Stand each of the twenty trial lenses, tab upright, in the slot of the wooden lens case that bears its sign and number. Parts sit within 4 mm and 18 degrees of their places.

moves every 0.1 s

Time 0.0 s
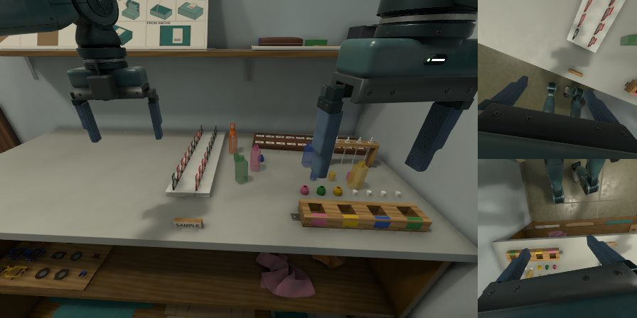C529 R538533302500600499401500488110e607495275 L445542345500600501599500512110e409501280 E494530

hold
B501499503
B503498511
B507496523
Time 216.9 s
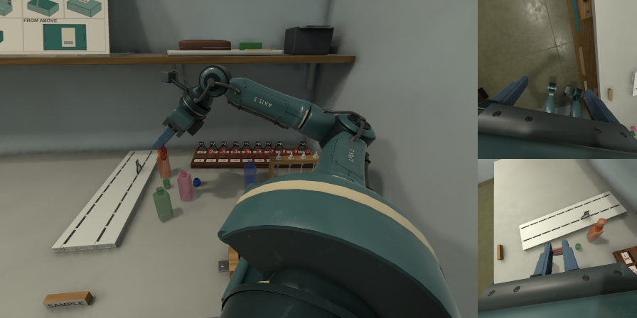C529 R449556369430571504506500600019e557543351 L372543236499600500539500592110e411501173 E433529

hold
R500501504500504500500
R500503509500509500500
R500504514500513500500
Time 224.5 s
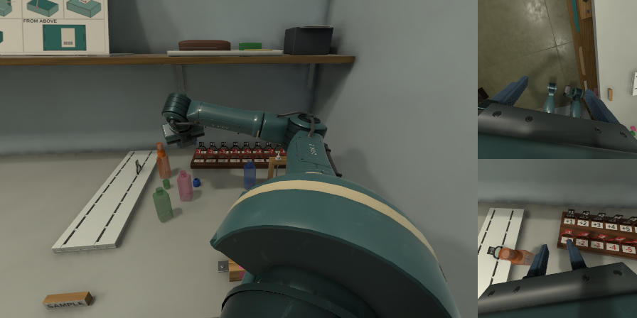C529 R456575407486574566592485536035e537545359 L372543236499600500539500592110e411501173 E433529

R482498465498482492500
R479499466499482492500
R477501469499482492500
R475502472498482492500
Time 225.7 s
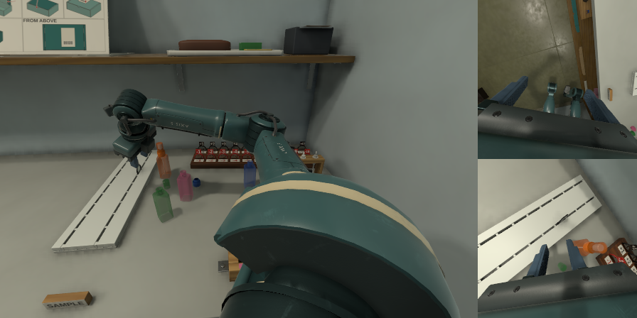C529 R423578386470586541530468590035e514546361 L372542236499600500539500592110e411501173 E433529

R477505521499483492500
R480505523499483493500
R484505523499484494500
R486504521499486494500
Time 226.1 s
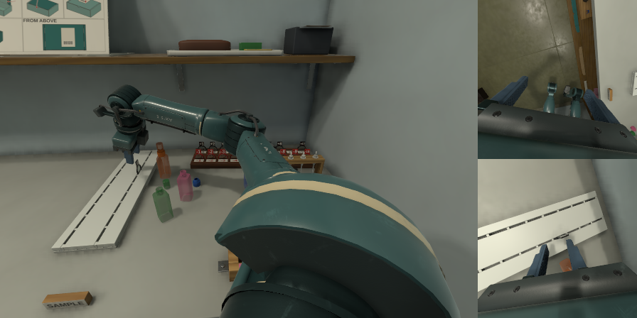C529 R415581395470590532504468595035e503546359 L372542236499600500539500592110e411501173 E433529

R489503518499489495500
R492504515500492497500
R496504509
R499504503
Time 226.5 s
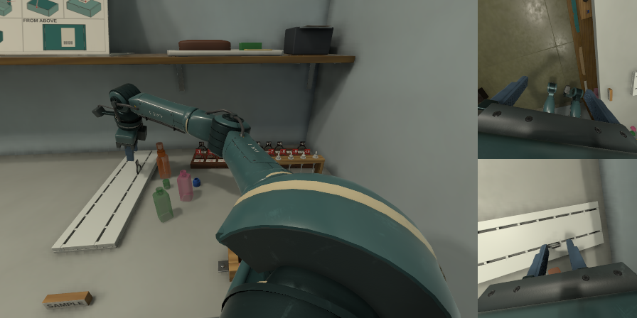C529 R411583401471592527491469595035e495545357 L372543236499600500539500592110e411501173 E433529

R500502501500500500500
hold
hold
hold
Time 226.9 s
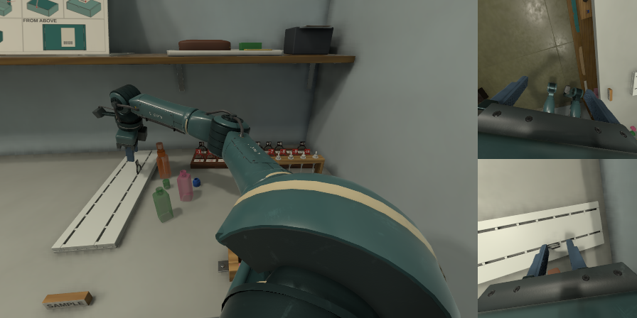C529 R411583401471592527491469595035e495545357 L372542236499600500539500592110e411501173 E433529

R501502500
R503505502
R502515502
R501522501500499500497
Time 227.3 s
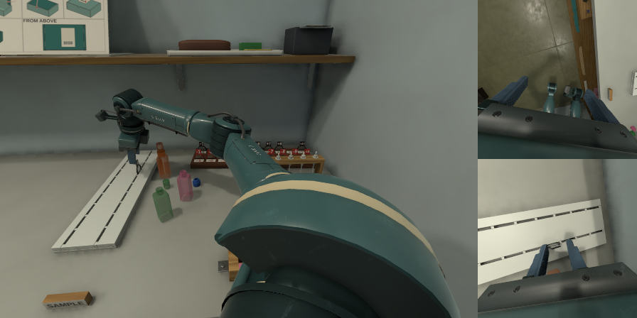C529 R411587402471592527491469595035e496546357 L372542236499600500539500592110e411501173 E433529

R500520500
R500513499500500500493
R500506495
R501503492
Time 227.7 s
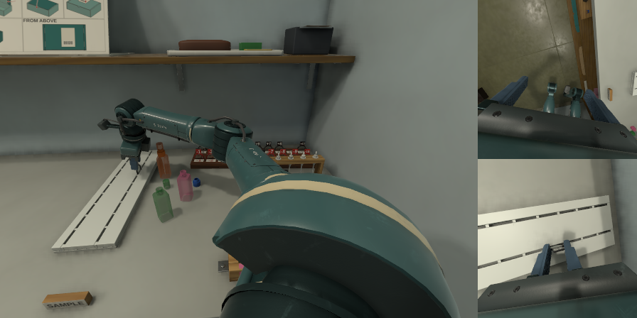C529 R412592401471592527490469595026e497549357 L372543236499600500539500592110e411501173 E433529

hold
R500500498
hold
R500499500500500500490
hold
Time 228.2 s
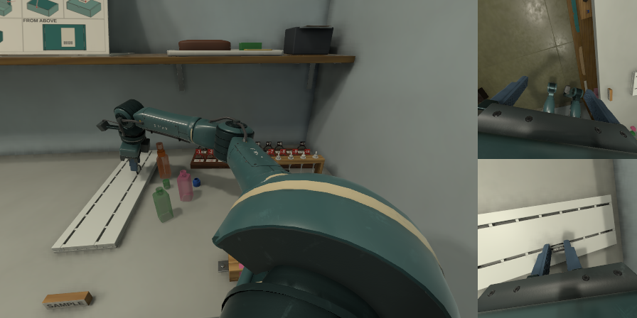C529 R412592400471592527490469595022e498549358 L372543236499600500539500592110e411501173 E433529

hold
R500500500
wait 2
R500496500
R500492500
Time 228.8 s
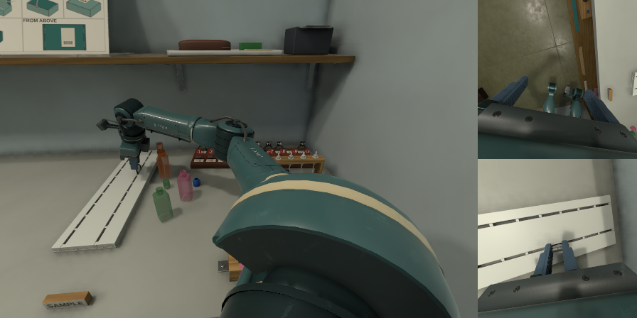C529 R412592400471592527490469595019e498549358 L372543236499600500539500592110e411501173 E433529

R500485500
R501480501500501500500
R505479509499505500500
R510481518499509501500
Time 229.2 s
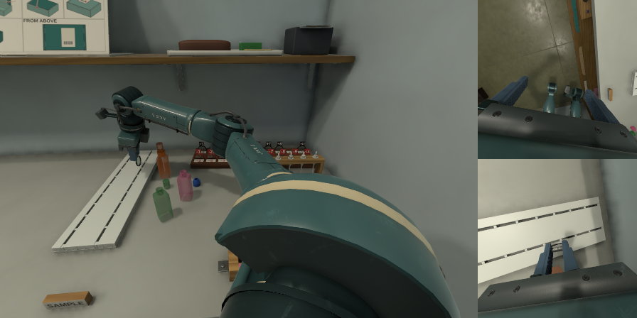C529 R413583402472592528495470595019e497546358 L372543236499600500539500592110e411501173 E433529

R520489529499512501500
R530495537499515501500
R538499540498516502500
R542500539498516502500
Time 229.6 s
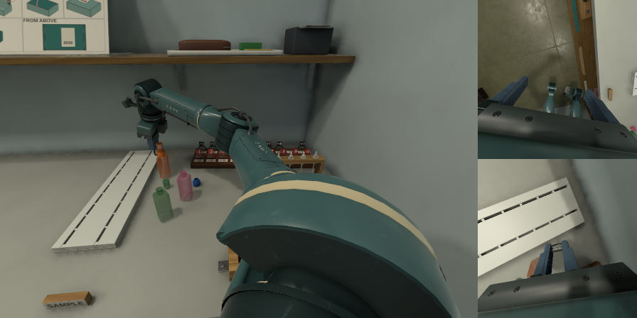C529 R426581417477592531516472595019e499544358 L372543236499600500539500592110e411501173 E433529

R545502535499517502500
R548505530499517501500
R552506524498517501500
R554506520498517501500
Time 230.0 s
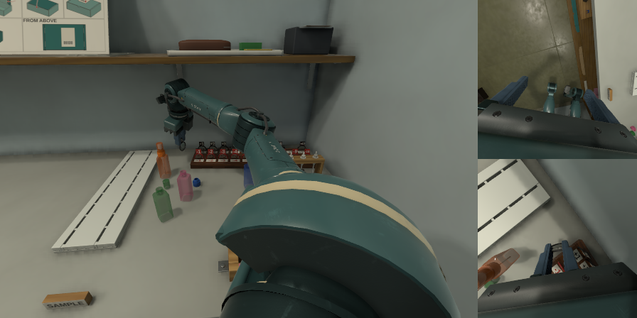C529 R444583429482592534536474589019e509545360 L372543236499600500539500592110e411501173 E433529

R556504514498517501500
R557502509498518501500
R557501504498518501500
R557501501498517502500
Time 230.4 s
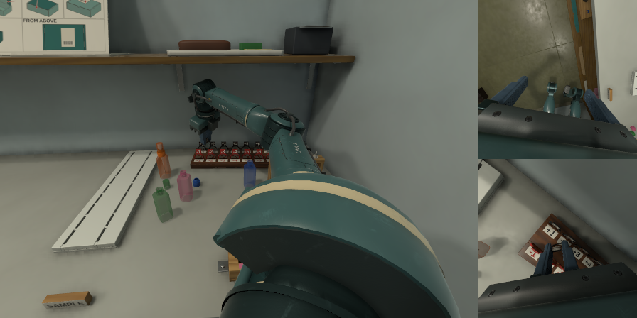C529 R468583433490593536559477578019e525545361 L372542236499600500539500592110e411501173 E433529

R557501499498516502500
R558502500498516501500
R557502500498516501500
R557502500498516501500
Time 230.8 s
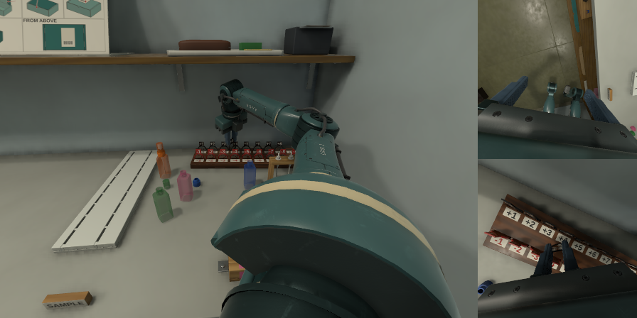C529 R492584434496594535576480562019e543544357 L372543236499600500539500592110e411501173 E433529

R557501500498516501500
R558501500498516501500
R557501500498516502500e526499488
R557501499498516502500e524501488
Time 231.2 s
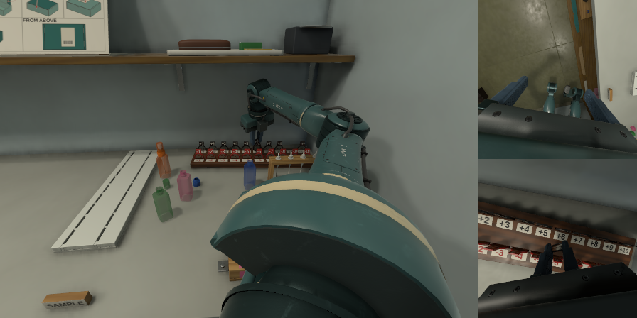C529 R520583434502594533590484540019e555542352 L372542236499600500539500592110e411501173 E433529

R557501500498516501500
R557501501498516501500
R554501504498515501500
R549499508498515501500
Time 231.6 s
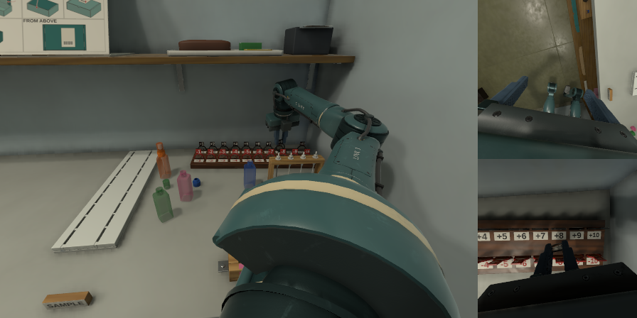C529 R540584435507595530597486522019e562542348 L372543236499600500539500592110e411501173 E433529

R538499512499513501500
R527499516499512500500
R515500519500510500500
R504503518500508500500
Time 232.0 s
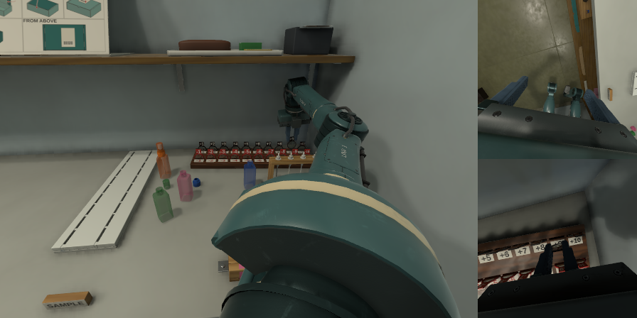C529 R553584442511596526599488503019e554542352 L372543236499600500539500592110e411501173 E433529

R499505511
R498504504
hold
hold
hold
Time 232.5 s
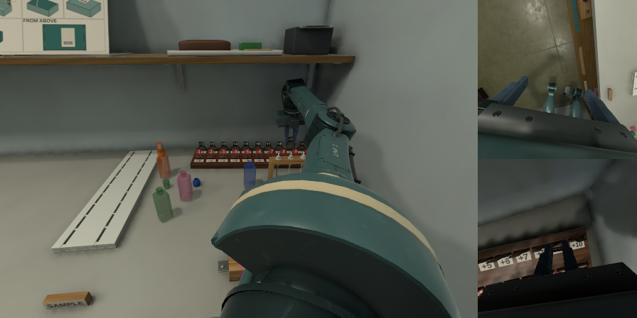C529 R553585444512596526599488501019e549543355 L372543236499600500539500592110e411501173 E433529

R500501501
R501503502
R501504503
R501503502
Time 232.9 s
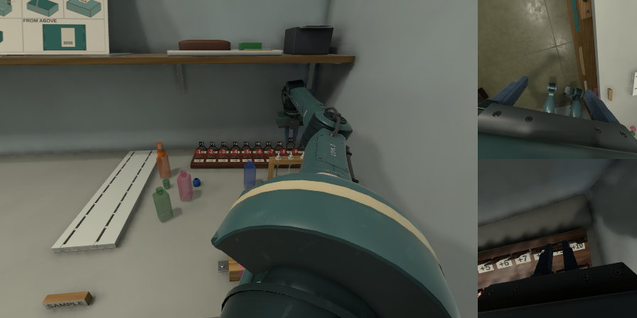C529 R553587444512596526599488501019e548543355 L372543236499600500539500592110e411501173 E433529

R501503501
R500504500
R500505500
R500505500
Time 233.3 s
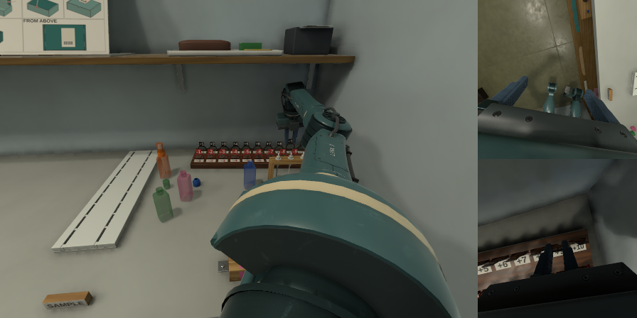C529 R553588444512596526599488501019e548543355 L372543236499600500539500592110e411501173 E433529

R501505500
R500505500
R500505500
R500505500
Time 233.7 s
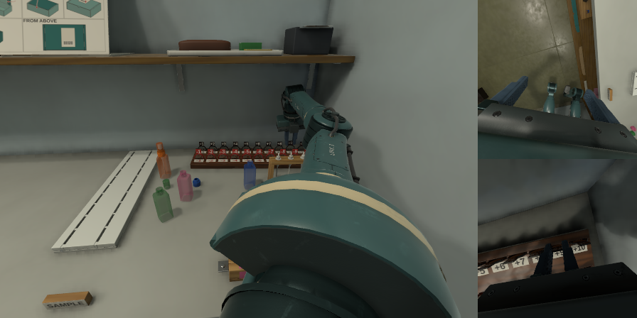C529 R553590444512596526599488501019e548543355 L372543236499600500539500592110e411501173 E433529

R500504500
hold
hold
R500502500499500500510
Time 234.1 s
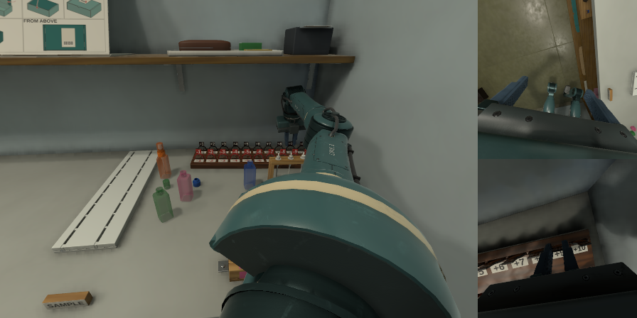C529 R553591444512596526599488501019e549543355 L372543236499600500539500592110e411501173 E433529

R500502500499500500509
R499501500
hold
hold
hold
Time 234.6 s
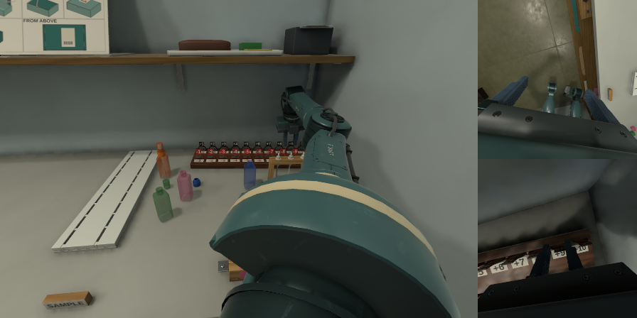C529 R553591444512596525599488501028e548543355 L372543236499600500539500592110e411501173 E433529

R500488500500500500504
R500478500501500500500
R497478495504500501500
R493486488507500502500
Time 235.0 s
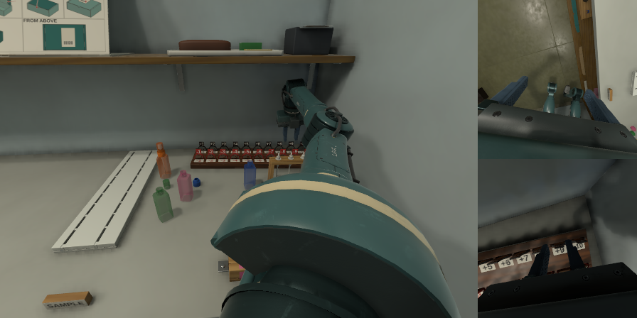C529 R553584444511595528599488501032e551543354 L372543236499600500539500592110e411501173 E433529

R484495482508500502500e545497474
R473501480509499503500
R463503479509499504500
R458500479509499504528
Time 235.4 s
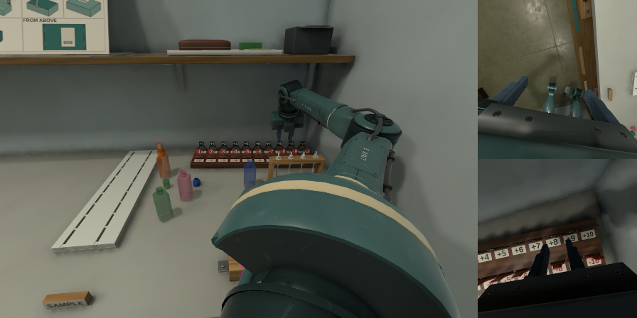C529 R545583437508592539600491500032e567541344 L372542236499600500539500592110e411501173 E433529

R452497479509499504500
R449494480509500503500
R448490481508500503500e498502502
R449486483507499502500e493502506
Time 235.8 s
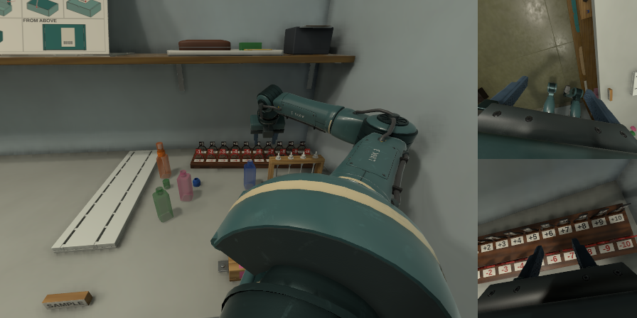C529 R522580427503585552600496500060e570540342 L372542236499600500539500592110e411501173 E433529

R450483485507499502500e487503511
R452482486506500502500
R456482488504500502500
R462484491503499501500
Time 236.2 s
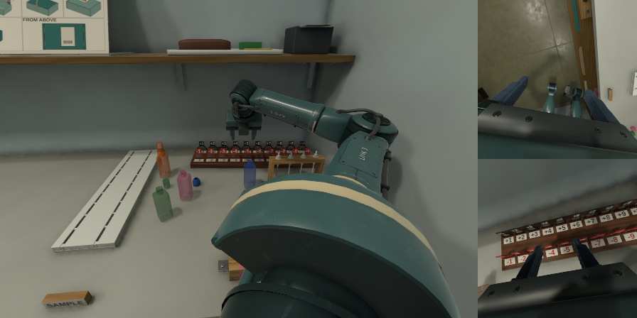C529 R502573421500581559600499500060e563541347 L372542236499600500539500592110e411501173 E433529

R471487494503499501500
R479490495
R489495497501500500500
hold
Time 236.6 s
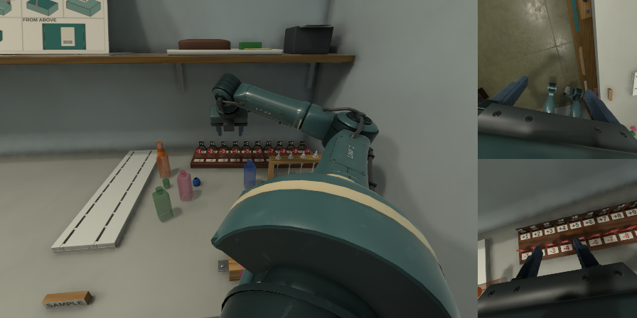C529 R492569419499579562600500501060e558542350 L372542236499600500539500592110e411501173 E433529

hold
hold
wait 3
R500501501
hold
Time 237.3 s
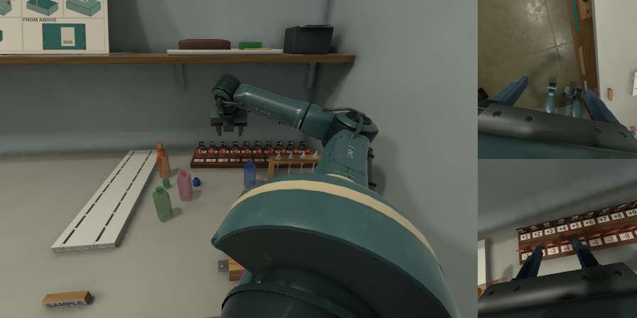C529 R492569419499579562600500501060e558542350 L372542236499600500539500592110e411501173 E433529

R500500500
hold
hold
hold
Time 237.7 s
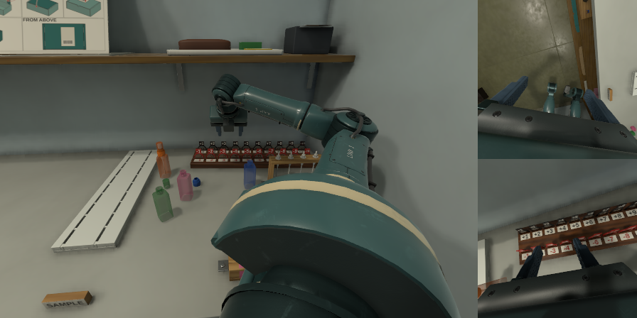C529 R492569419499579562600500501060e558542350 L372542236499600500539500592110e411501173 E433529

hold
hold
hold
hold
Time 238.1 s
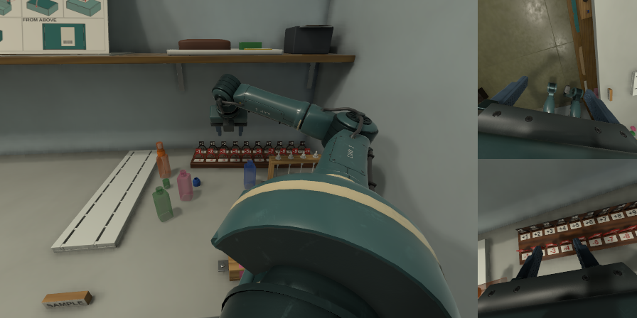C529 R492569419499579562600500501060e558542350 L372542236499600500539500592110e411501173 E433529

done
